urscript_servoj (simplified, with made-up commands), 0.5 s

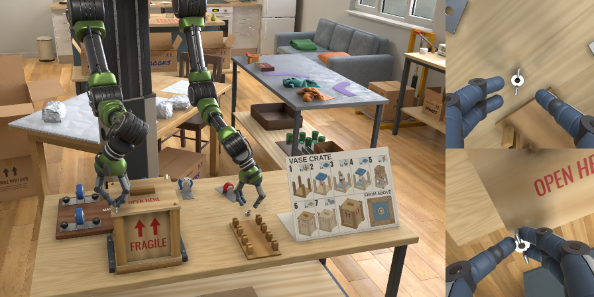R joints 11 39 61 -37 -113 -74, 648 -390 259, 3 2 -100, 61 79 3, 5, tips 0 -12 144, 12 7 146, -12 13 146. L joints -12 17 62 -31 -50 -128, 612 155 58, 0 0 -100, 90 44 0, 35, tips 0 26 146, 12 -26 147, -12 -26 146. Torso joints 830. Base. Camera 1796 -828 952, -74 54 -40, 58 82 2
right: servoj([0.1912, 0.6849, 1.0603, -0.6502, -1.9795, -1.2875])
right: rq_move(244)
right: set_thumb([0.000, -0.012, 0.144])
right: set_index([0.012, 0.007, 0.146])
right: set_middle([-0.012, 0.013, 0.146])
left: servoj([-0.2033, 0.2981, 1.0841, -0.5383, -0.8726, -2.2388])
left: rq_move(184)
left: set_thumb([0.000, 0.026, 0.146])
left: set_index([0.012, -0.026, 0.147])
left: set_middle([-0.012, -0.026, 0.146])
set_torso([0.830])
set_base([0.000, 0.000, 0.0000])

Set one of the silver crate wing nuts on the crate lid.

right: servoj([0.1919, 0.6833, 1.0200, -0.6374, -1.9437, -1.2750])
right: rq_move(255)
right: set_thumb([0.000, -0.003, 0.140])
right: set_index([0.012, 0.001, 0.143])
right: set_middle([-0.012, 0.000, 0.141])
left: rq_move(185)
left: set_thumb([0.000, 0.027, 0.146])
set_base([0.000, 0.000, -0.0003])
